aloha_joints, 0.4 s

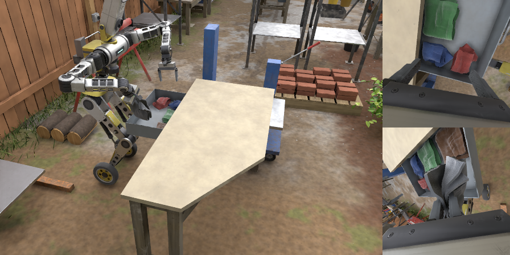R joints 95 91 -100 118 -61 66 -152, 350 -287 884, 9 58 -81, -12 -80 -58, 12. L joints 105 40 -109 117 90 -68 -15, 407 109 865, 14 -12 -98, -99 0 -14, 110. Torso joints 326. Base. Camera 1097 -1769 1803, -22 80 -56, 96 27 1
[1.825, 0.701, -1.898, 2.041, 1.569, -1.186, -0.254, 1.00, 1.662, 1.583, -1.753, 2.052, -1.069, 1.151, -2.660, 0.11, 0.326, 0.000, 0.000, 0.000]

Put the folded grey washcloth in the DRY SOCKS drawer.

[1.889, 0.880, -1.899, 2.073, 1.685, -1.215, -0.423, 1.00, 1.639, 1.441, -1.760, 2.177, -1.146, 1.030, -2.482, 0.07, 0.327, 0.000, 0.000, 0.000]
